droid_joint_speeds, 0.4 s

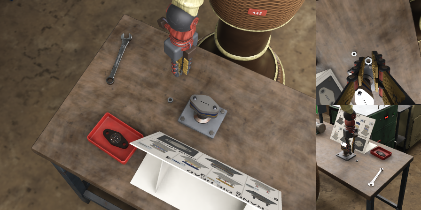R joints 29 17 47 94 1 21 -80, 453 -229 128, 1 0 -100, -77 64 -1, 16. Torso joints 371. Camera 1139 -167 1356, -41 -8 -91, -15 99 -2

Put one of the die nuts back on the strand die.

[-0.35, 0.01, -0.10, -0.08, 0.01, 0.16, -0.30, 0.94, 0.000]
